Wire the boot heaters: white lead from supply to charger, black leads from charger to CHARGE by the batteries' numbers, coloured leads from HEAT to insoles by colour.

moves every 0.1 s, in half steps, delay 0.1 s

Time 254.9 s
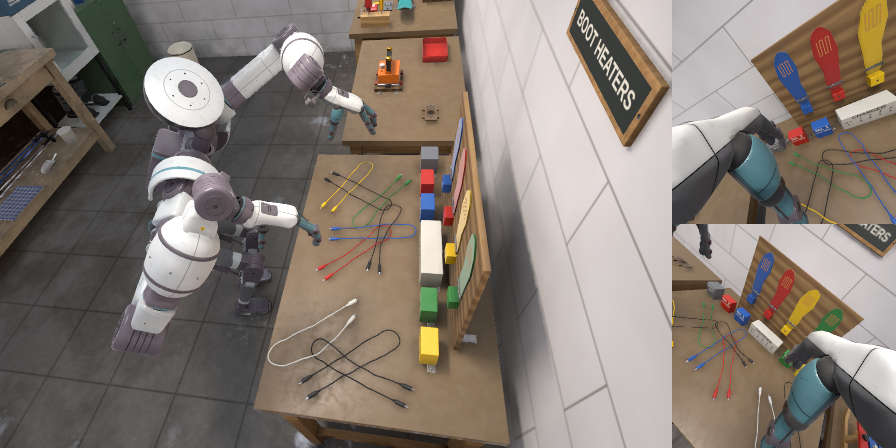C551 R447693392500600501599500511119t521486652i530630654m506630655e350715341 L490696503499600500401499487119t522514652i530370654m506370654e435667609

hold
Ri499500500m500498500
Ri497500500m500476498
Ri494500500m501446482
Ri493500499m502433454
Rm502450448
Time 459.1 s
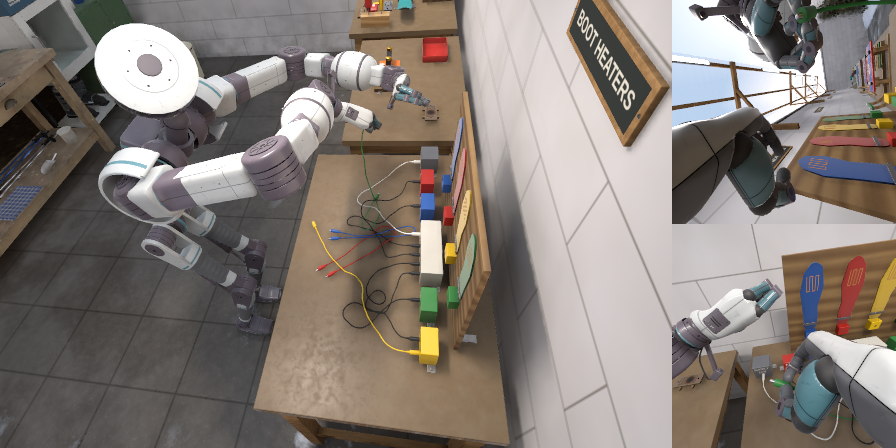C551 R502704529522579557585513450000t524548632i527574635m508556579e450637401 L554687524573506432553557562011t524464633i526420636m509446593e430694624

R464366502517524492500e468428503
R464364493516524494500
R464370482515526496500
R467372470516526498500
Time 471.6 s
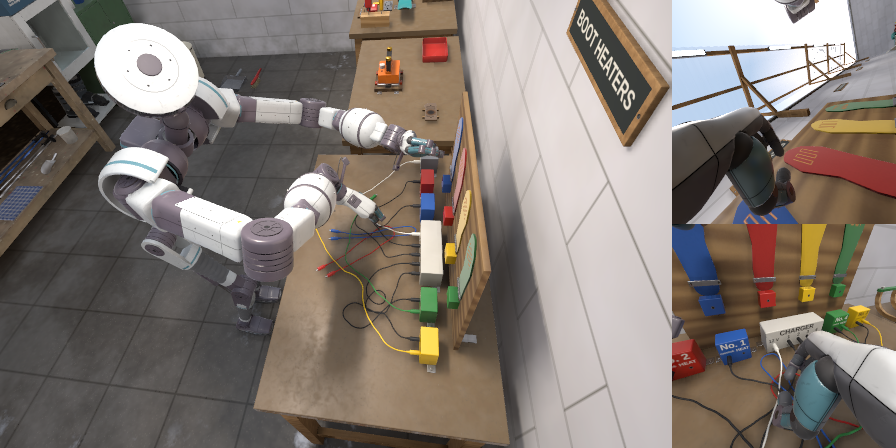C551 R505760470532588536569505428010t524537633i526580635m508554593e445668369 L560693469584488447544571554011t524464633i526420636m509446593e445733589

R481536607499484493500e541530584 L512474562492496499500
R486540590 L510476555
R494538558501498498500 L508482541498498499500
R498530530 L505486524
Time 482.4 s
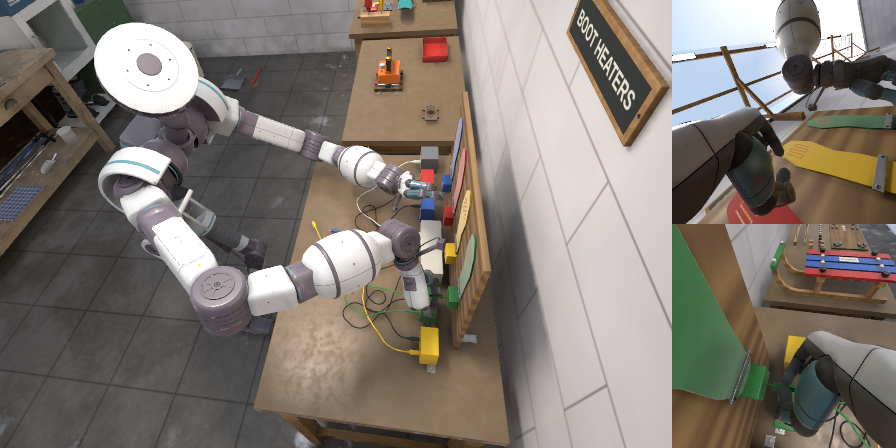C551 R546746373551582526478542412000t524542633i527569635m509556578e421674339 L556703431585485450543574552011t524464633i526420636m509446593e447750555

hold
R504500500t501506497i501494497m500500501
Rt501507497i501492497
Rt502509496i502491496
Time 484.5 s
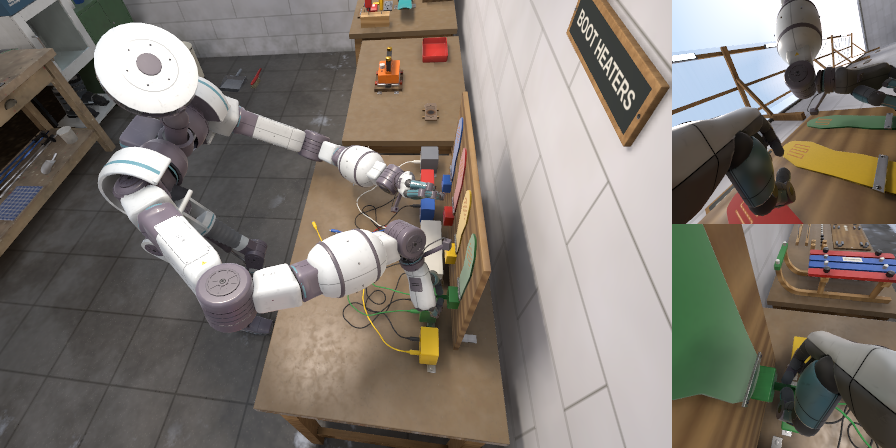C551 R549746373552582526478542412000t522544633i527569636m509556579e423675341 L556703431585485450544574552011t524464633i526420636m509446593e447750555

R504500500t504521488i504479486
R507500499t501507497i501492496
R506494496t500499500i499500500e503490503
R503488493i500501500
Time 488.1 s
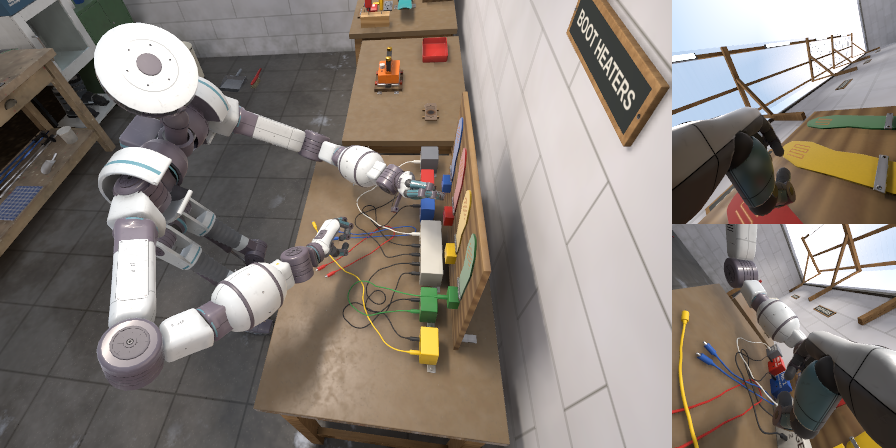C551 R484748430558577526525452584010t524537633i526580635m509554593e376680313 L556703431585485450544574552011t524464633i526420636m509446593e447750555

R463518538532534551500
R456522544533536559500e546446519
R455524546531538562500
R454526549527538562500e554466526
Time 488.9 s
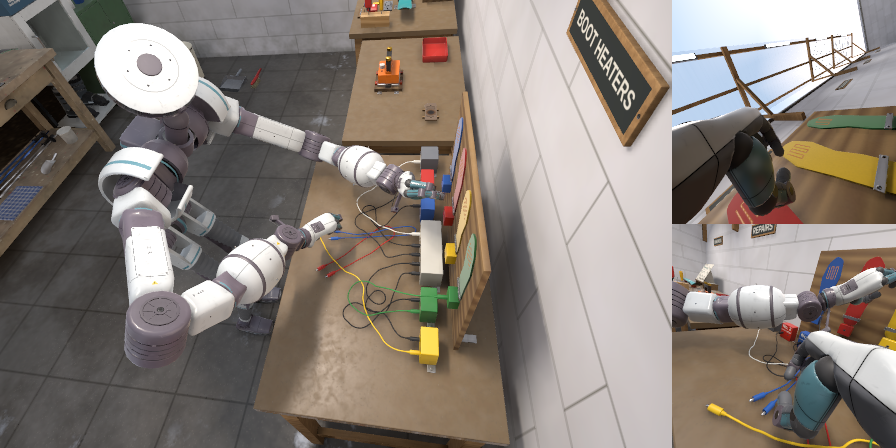C551 R463760450503589545590478537010t524537633i526580635m509554593e394667321 L556703431585485450544574552011t524464633i526420636m509446593e447751555

R442554566502502534500e557544530
R456552548500494520500e548534526
R478536530500494511500
R492522512
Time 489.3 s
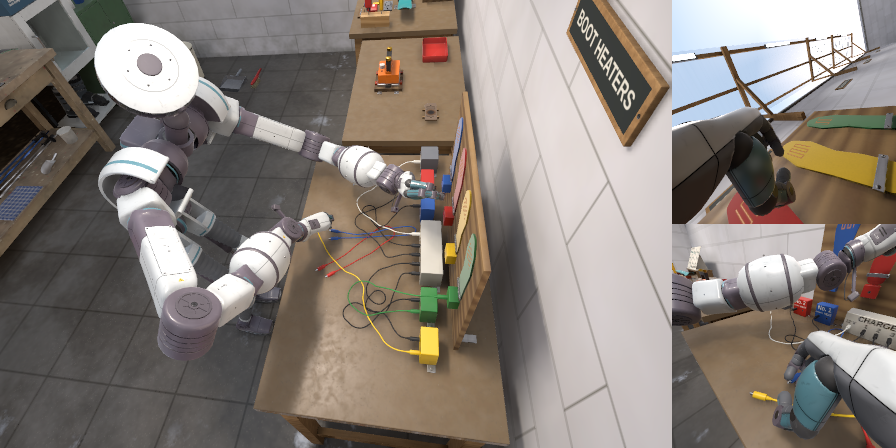C551 R452770462484587547594499534010t524537633i526580635m509554593e405674327 L556703431585485450543574552011t524464633i526420636m509446593e447751555

hold
hold
hold
R498504505
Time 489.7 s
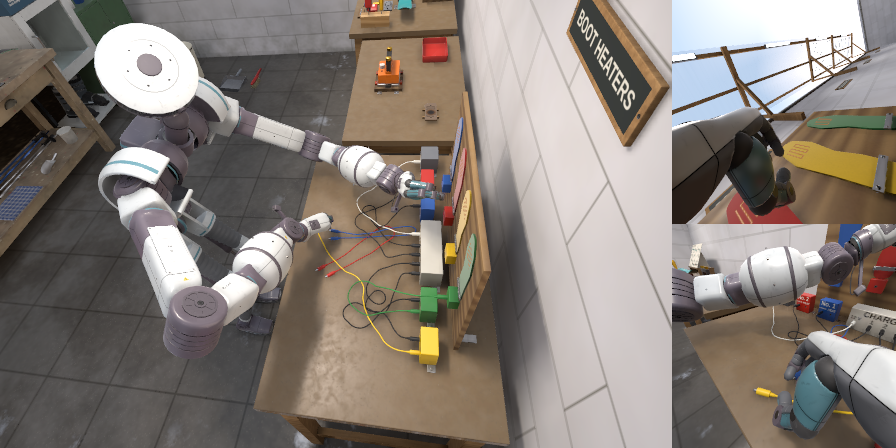C551 R451772462483587547594500535010t524537633i526580635m509554593e407676328 L556703431585485450544574552011t524464633i526420636m509446593e447751555

R495508515500498500500
R490516526
R490522533500496500500
R490530533
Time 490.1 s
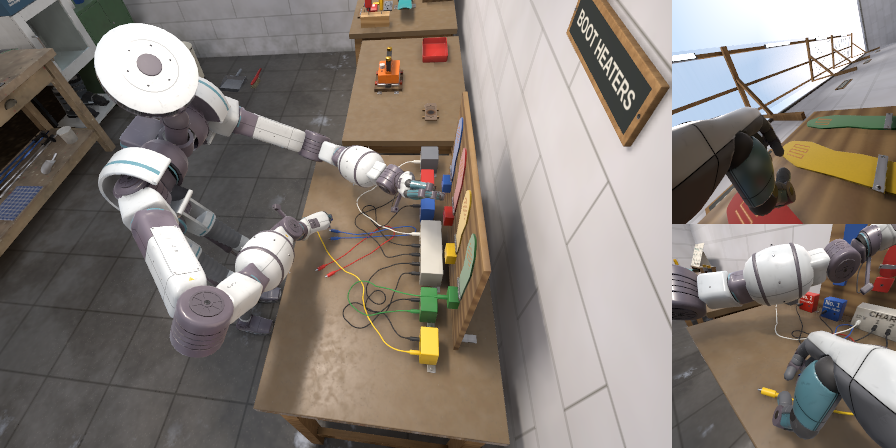C551 R450774466482587546593500536010t524537633i526580635m509554593e409678330 L556703431585485450544574552011t524464633i526420636m509446593e447751555

R492534527
R494536519e512542512
R497534512501500498500e508534508
R498526504
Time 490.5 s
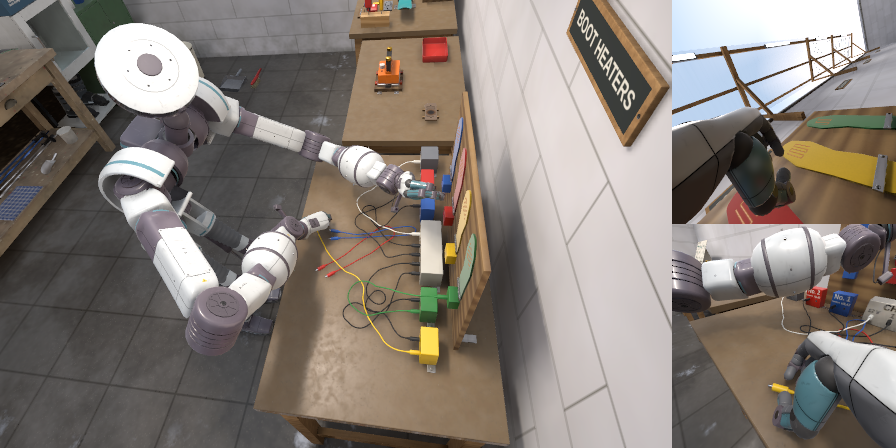C551 R448781471482587546593500537010t524537633i526580635m509554593e414686333 L556703431585485450543574552011t524464633i526420636m509446593e447751555

R499518502
hold
R500506500
hold
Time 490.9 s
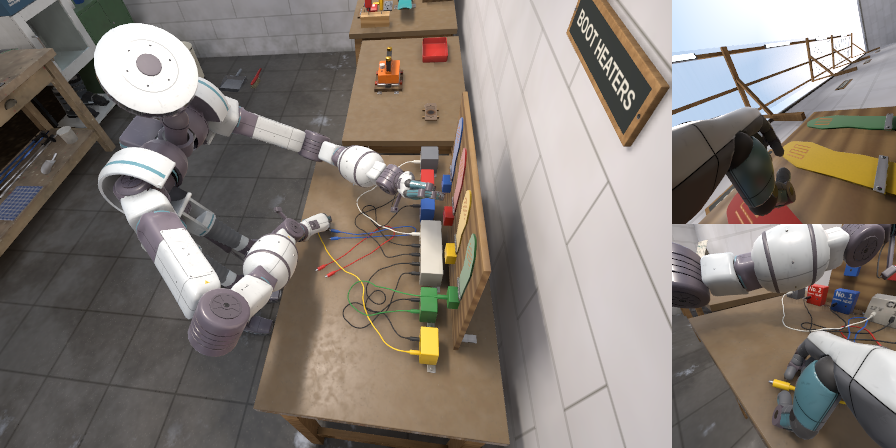C551 R448784471482587546593499537010t525537632i526580635m509554593e414689334 L556703431585485450544574552011t524464633i526420636m509446593e447751555

hold
Ri500498500
Rt499503501i500495500
hold
Ri501495500
Ri501495500
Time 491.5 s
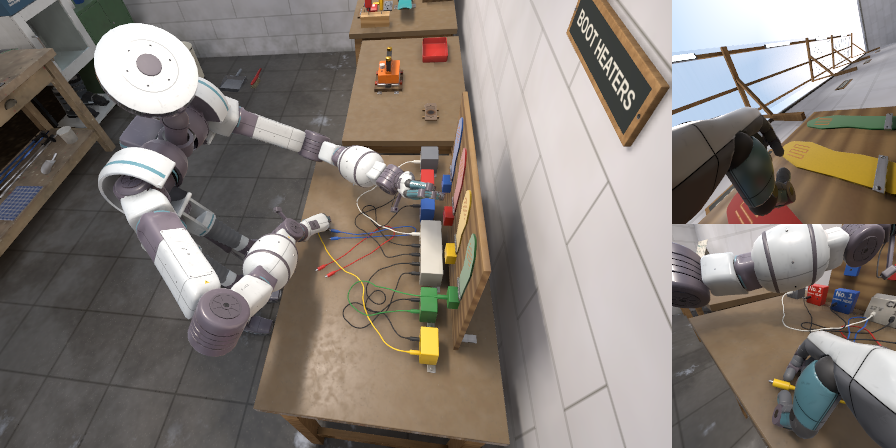C551 R448784471482587546593499537007t525538633i526576635m509554593e414689334 L556703431585485450544574552011t524464633i526420636m509446593e447751555

Rt500503500i501495500
Ri500495500
Rt499504500i500495500
Rt499504501i499500500
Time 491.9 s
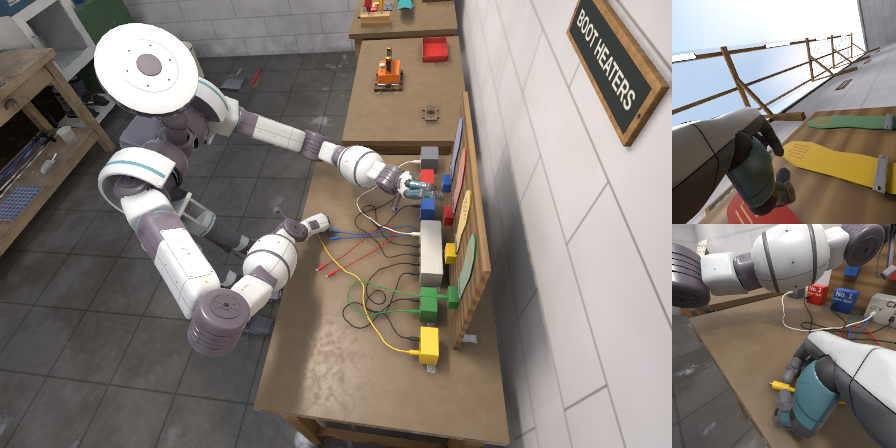C551 R448784471482587546593500537003t525539633i527570635m509554593e414689334 L556703431585485450544574552011t524464633i526420636m509446593e447751555

Rt499504501i500501500
Rt500502499i501497498
Rt500506497i502492496m500500497
Rt500510495i502488494m500499496
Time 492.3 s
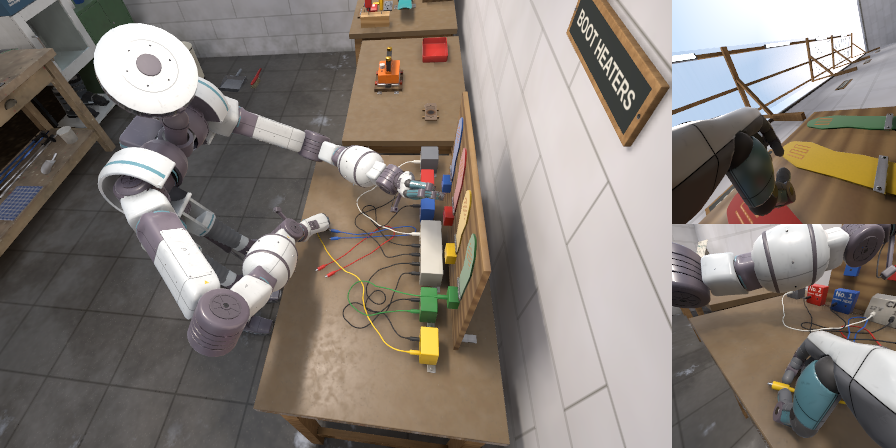C551 R448784471482587546593499537001t525541633i528569635m509554593e414689334 L556703431585485450544574552011t524464633i526420636m509446593e447751555

Rt500512496
R502502501i502490495m500500496
R502494501m500500496
R503484499t501513495i502489494m500500496
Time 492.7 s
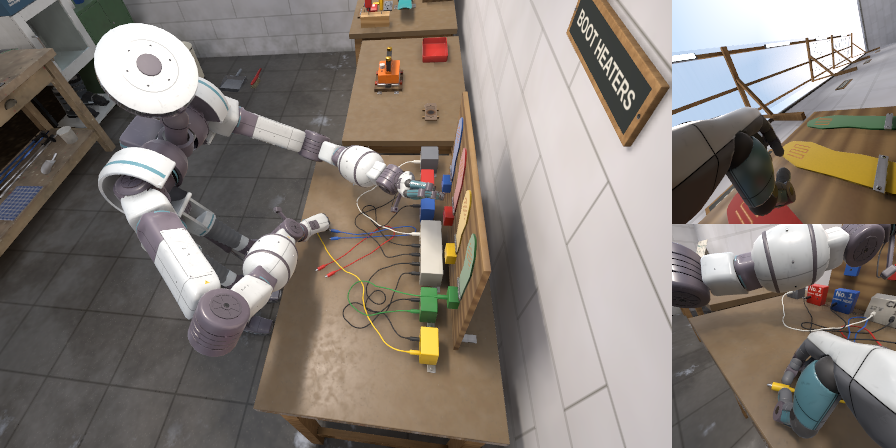C551 R448784471482587546593499537000t525541633i528568635m509554588e414689334 L556703431585485450544574552011t524464633i526420636m509446593e447751555

R504468495t501511496i501490495m500500496
R507456490t501507497i500493497m500500496
R508456486t501505498i501494498m500500496e494450493
R508462488i500494497m500500496
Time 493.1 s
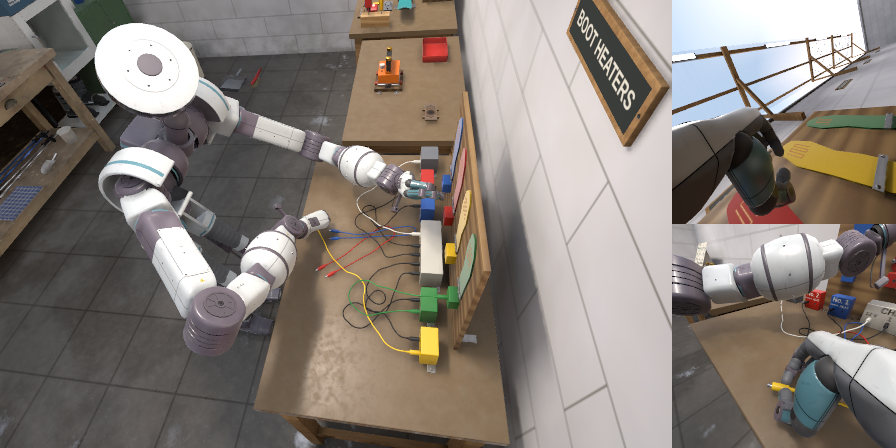C551 R449777470482587546593499537000t524542633i528568636m509554583e413685333 L556703431585485450544574552011t524464633i526420636m509446593e447751555

R505478494m500501497
hold
R500500500
hold
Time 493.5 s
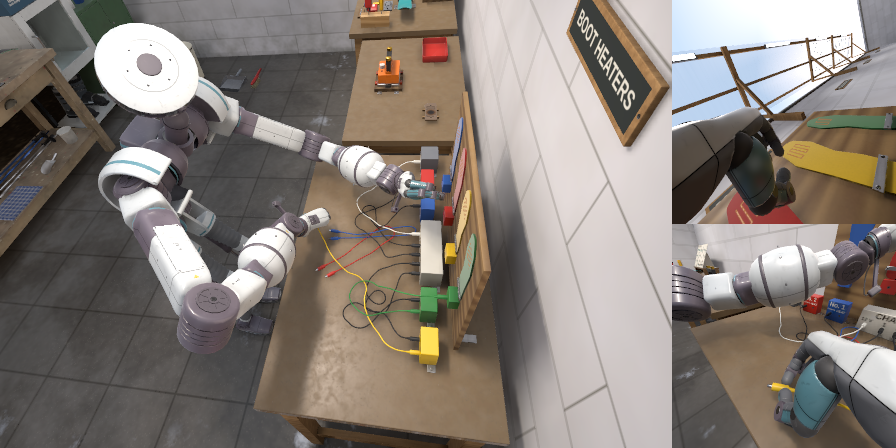C551 R450773469482587546593499537000t524542633i527568636m509555579e412679332 L556703431585485450544574552011t524464633i526420636m509446593e447751555

R501496498
R505476489 L501500507
R512450479 L502502514
R521414463t501506497m500501499e457430474 L505500524
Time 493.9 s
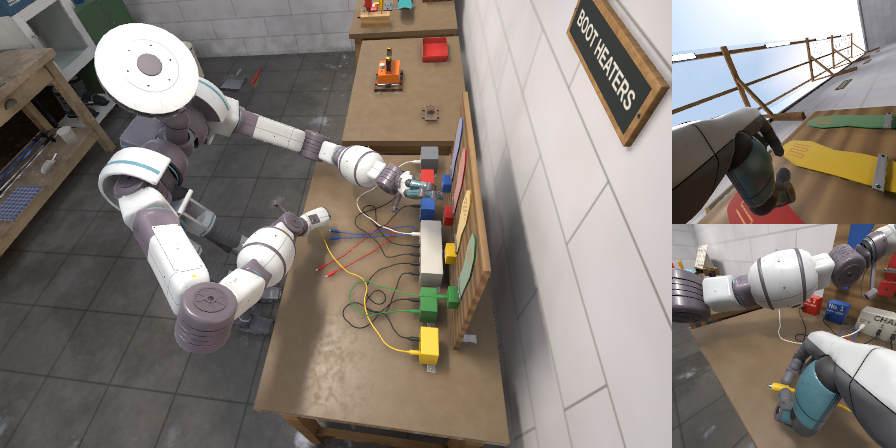C551 R451770467482587546593499537000t524542633i527568636m509555579e412677331 L556703432585485450543574552011t524464633i526420636m509446593e447751555

R526386452e432424461 L504500530
R531372441500500500500e415436455 L502500534
R533370436500500496500t502508497i502493496e406454456 L502498534e499496517
R533378431498500484500t502509496i502492495e400470455 L505502533e497494527
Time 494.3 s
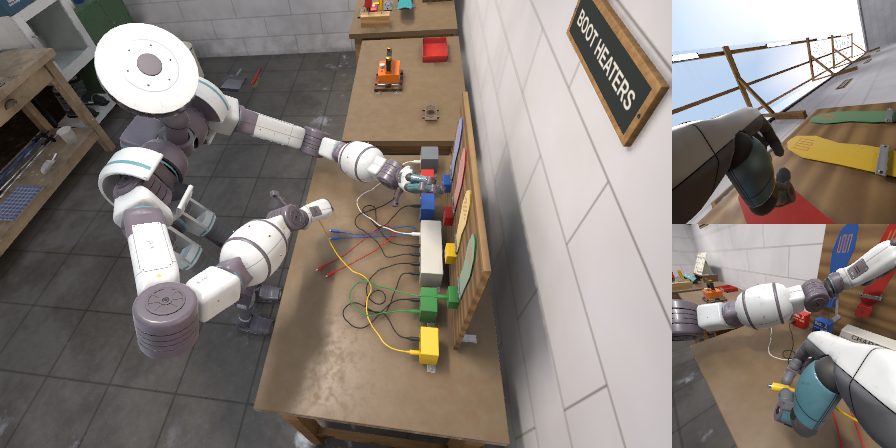C551 R456747457483587546593499537000t524542633i527568636m509556578e399664324 L557703438585485450544574552011t524464633i526420636m509446593e446749560

R533382425498500471500t502510496i502491495e392478458 L507502534
R536388420497500462500t502511495i502489494e388494461 L506500536
R538396419497500457500t502512494i502488493e388518461 L503502532
R547402414496500459500e404532470 L505498533
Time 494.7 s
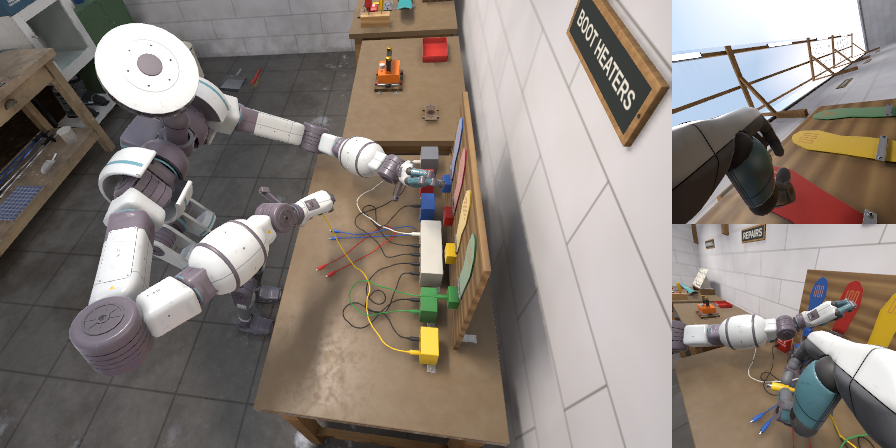C551 R463723442502589545591479537000t525542633i529568636m509556578e377659315 L558704445585485450544574552011t524464633i526420636m509446593e446748566

R555414411498502466500t501514494i500487493e423524481 L505504533500502500500
R570424413503512477500 L507500534
R577442420509526491500 L508502536
R578466438513540499500 L507500534
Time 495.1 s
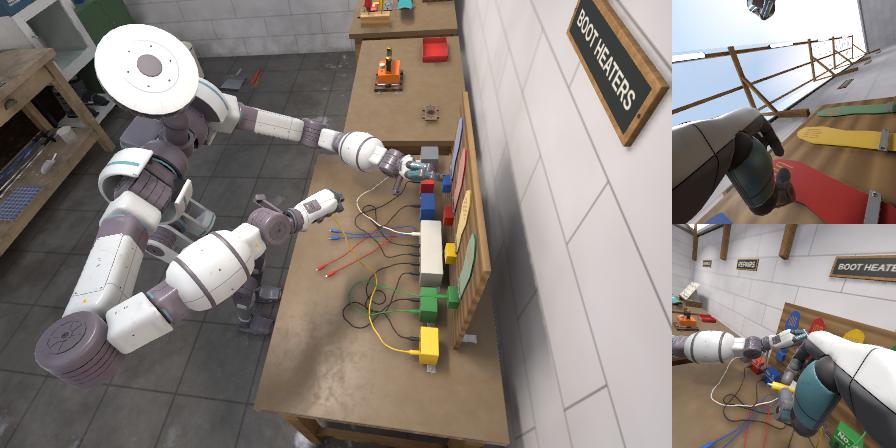C551 R476706424523587544586461532000t524542633i527567636m509556578e361664311 L559704452585485449544574551011t524464633i526420636m509446593e445747571

R575484455519548506500e522516501 L506500531
R570500470522554510500 L505502528
R569510478526558511500 L505500528
R567518486528560510500 L505504528
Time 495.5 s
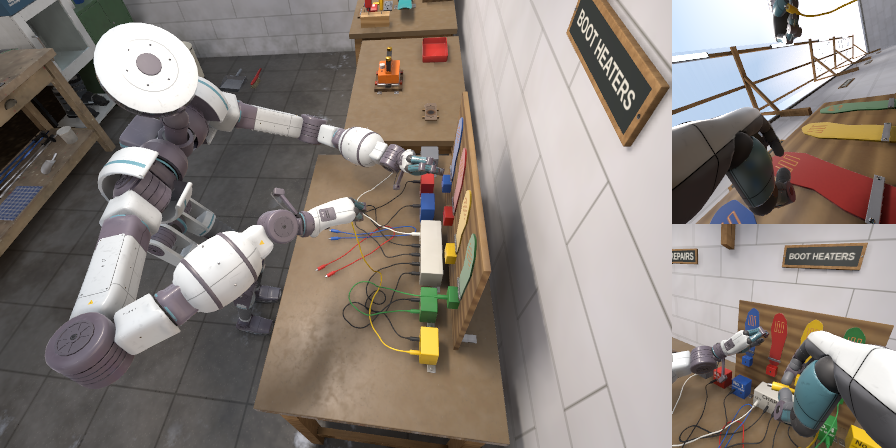C551 R491702415534582546593464497000t524542633i527568636m509556578e364666311 L560703458585484449544574551011t524464633i526420636m509446593e444745576

R567522493532564512500e573506517 L505500533
R568528495536568514500e589502527 L505500533
R566532499537570514500e599502533 L506500531
R563538502538570517500e607508541 L506500527
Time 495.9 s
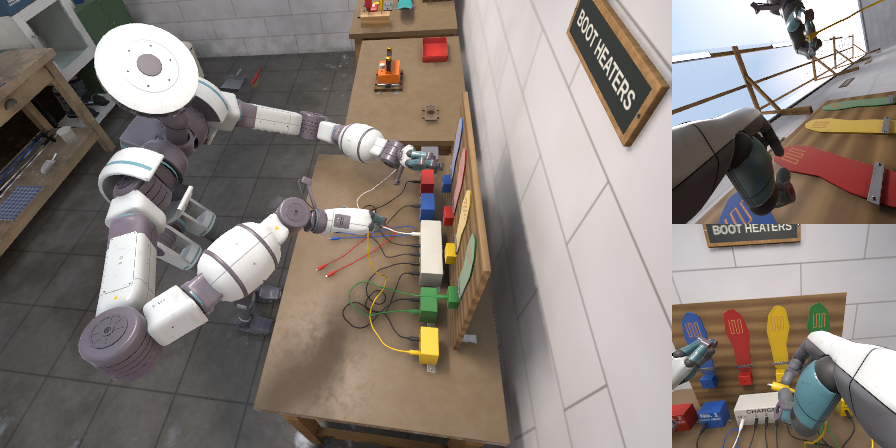C551 R506706412547574548584479449000t524542633i527568636m509556578e377667314 L560704465585484449544574551011t524464633i526420636m509446593e443744580

R560538503538570519500e609508546 L503498519
R558548502539568522500e606508552 L501504512
R558546502539568522500e604504557
R558552502537568525500e603504563
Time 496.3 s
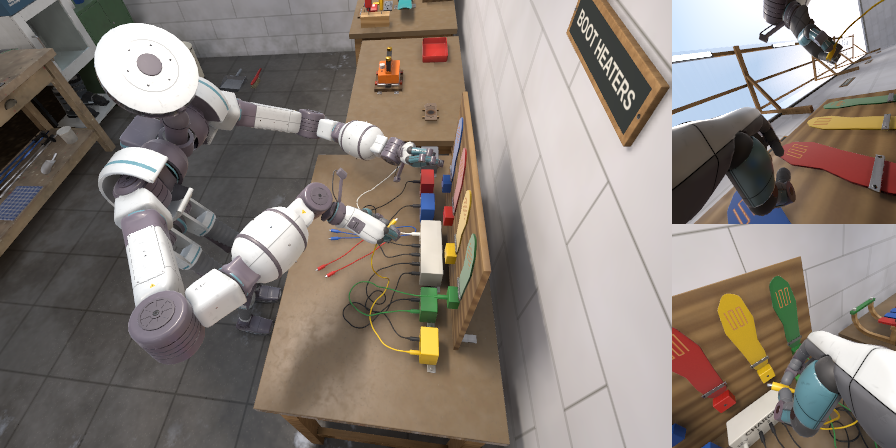C551 R518714412559569543552509415000t524542633i527568636m509556578e397669323 L561703468585484449544574551011t524464633i526420636m509446593e442742583

R556562503533568530500
R560564503530566531500
R564580500525562533500e599528582 L500502500
R567588497519554535500e590528582
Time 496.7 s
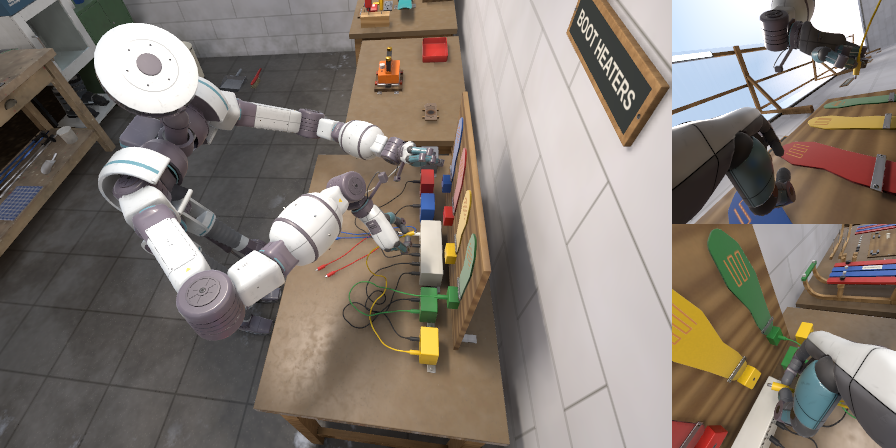C551 R530726411562572532505537407000t524542633i527568636m509556578e417672335 L561704468585484449544574551011t524464633i526420636m509446593e442742583

R568590495511536529500t503513494i503487492e573530572
R564580494504518520500e555530559
R544564494500506509500
R528534495
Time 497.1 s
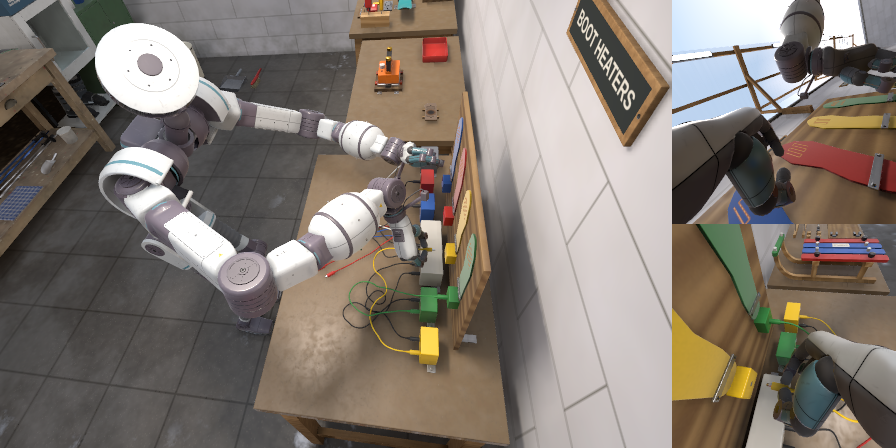C551 R543744410554581525478542412000t525542633i529568636m509556578e432678350 L561704468585485449544574551011t524464633i526420636m509446593e442742583

R510516498
R503504499t502511495i501489493
Rt502507497i500492495
Rt501506498i499493496
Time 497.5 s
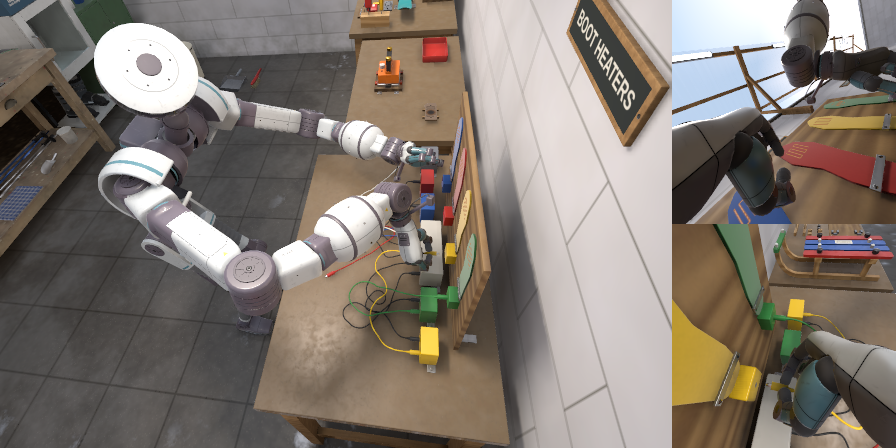C551 R546746409554581525478542412000t526542634i530568636m509556578e434680353 L561704468585484449544574551011t524464633i526420636m509446593e442742583

hold
hold
hold
hold
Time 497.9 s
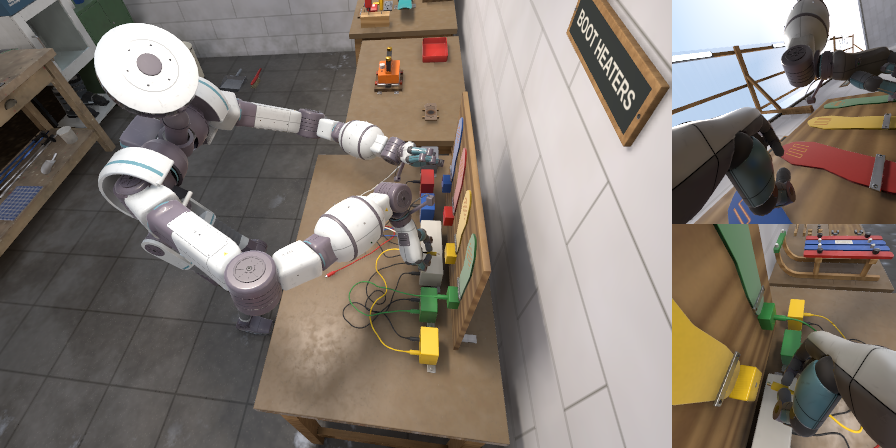C551 R546747409554580525478542412000t526542634i527567636m509556578e434680353 L561704468585484449544574551011t524464633i526420636m509446593e442742583

R508496501502494510500
R514494502503488519500
R517494501502488516500t501507497
R514500498
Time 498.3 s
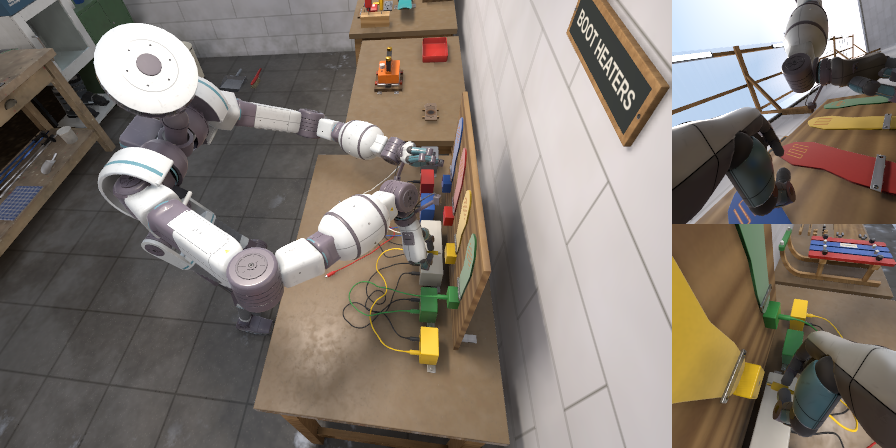C551 R547746410546584528479541411000t526542634i527567636m509556578e435680354 L561704468585484449544574551011t524464633i526420636m509446593e442742583

R514500498
R512498499
R512500499
R512500499
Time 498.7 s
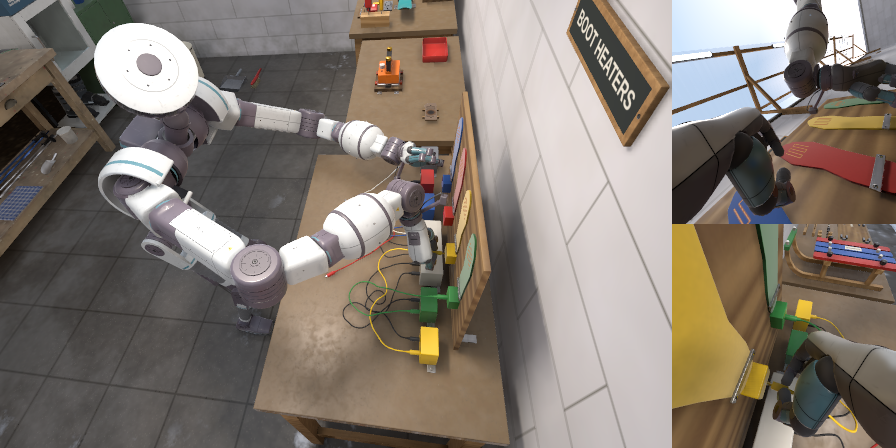C551 R550746409544585529480541411000t526542634i527567636m509556578e437680357 L561704468585484449544574551011t524464633i526420636m509446593e442742583

hold
hold
Rt502509496i502492495
Rt501510495i502491494
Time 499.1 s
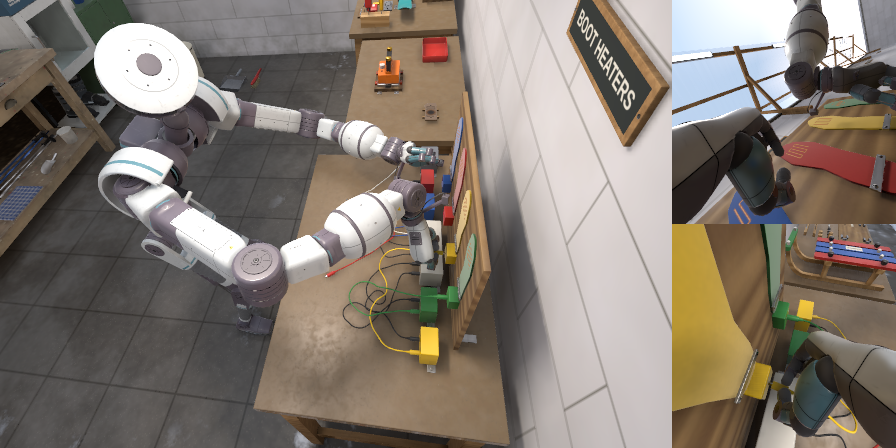C551 R551746409544585529480541411000t526542634i527568636m509556578e438680357 L561704468585484449544574551011t524464633i526420636m509446593e442742583

Rt501511495i502489494
Rt501512495i502488493
R503500497t502516492i503485490m500500501
R506500496t504525486i506477483
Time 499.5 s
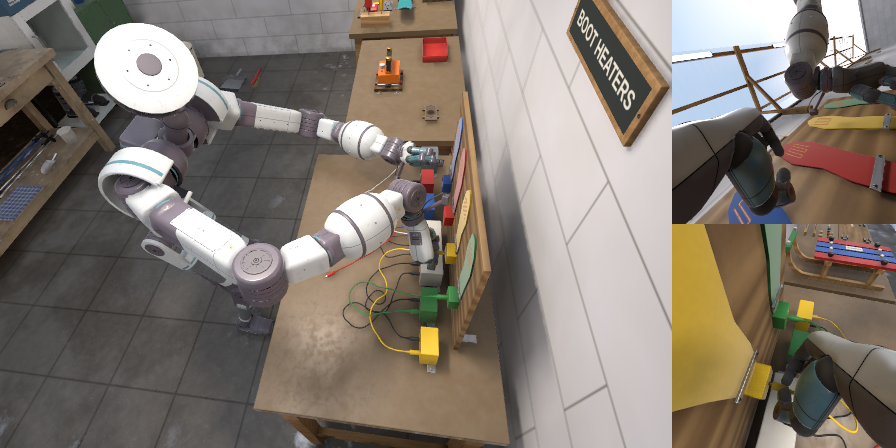C551 R551746409544585529480541411000t525542634i527568636m509556578e438680357 L561704468585484449544574551011t524464633i526420636m509446593e442742583

R511500496t504528483i506474480
R514500498t504529483i506473479e504494506
R515500496e509494510
R517500497e507496510
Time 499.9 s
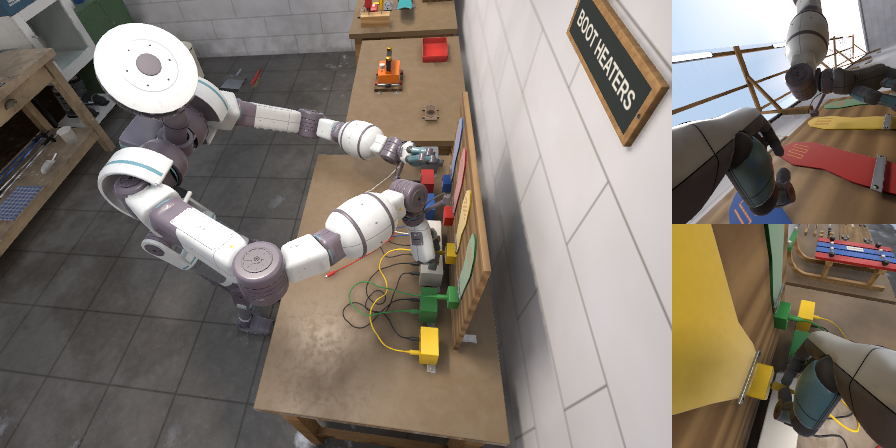C551 R552746409544585529480541411000t525543634i527568637m509556579e438680358 L561703468585484449544574551011t524464633i526420636m509446593e442742583

R520500496
hold
hold
hold
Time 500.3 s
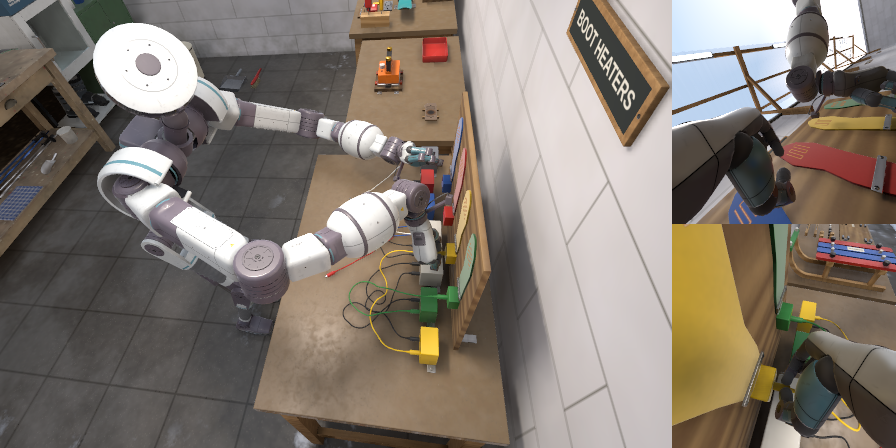C551 R553746409544585529480541411000t523543634i527568637m509556579e439680359 L560703468585484449544574551011t524464633i526420636m509446593e442742583

R504502500
R498502499
R497502501
hold
hold
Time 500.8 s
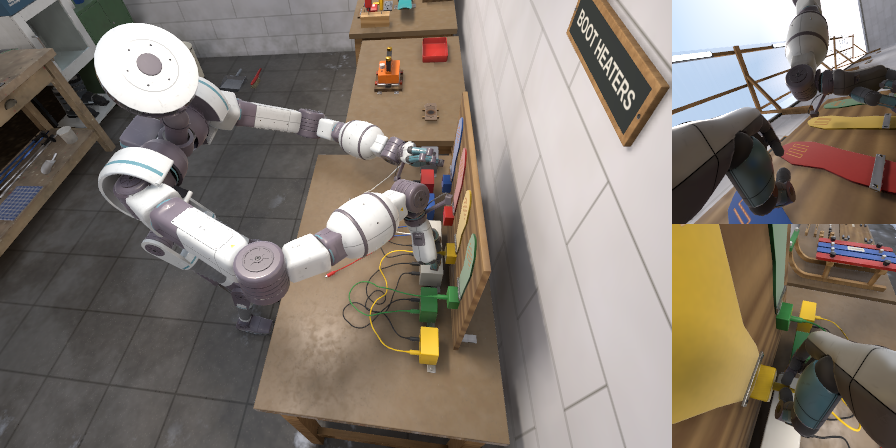C551 R553746409545585529480541411000t524543634i527568637m509556579e438680358 L561704468585484449544574551011t524464633i526420636m509446593e442742583

R502500501t504521488i505478485
R504500500t501508497i501492496
R503494497t500499500i500501500
R501488494
